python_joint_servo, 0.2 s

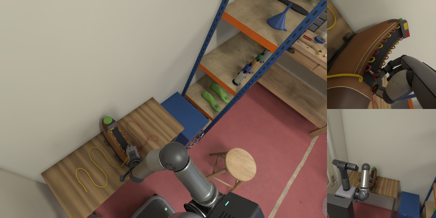R joints 137 -7 24 125 62 61 -37, 473 -105 95, 23 -36 -91, 91 -26 33, 0, tips 14 32 90, 16 45 92, 5 37 55, -9 35 49. Torso joints 783. Base. Camera 251 88 1043, 27 -46 -84, -68 -71 17
arm.servo_j([2.395, -0.124, 0.418, 2.188, 1.086, 1.065, -0.650])
arm.gripper.move(0.000)
arm.move_thumb(0.014, 0.032, 0.090)
arm.move_index(0.016, 0.045, 0.092)
arm.move_middle(0.005, 0.037, 0.055)
arm.move_ring(-0.009, 0.035, 0.049)
torso.move(0.783)
base.move(0.000, 0.000, 0.000)

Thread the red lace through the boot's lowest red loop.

arm.servo_j([2.377, -0.053, 0.381, 2.233, 0.839, 1.029, -0.508])
arm.move_thumb(0.015, 0.037, 0.089)
arm.move_index(0.017, 0.041, 0.090)
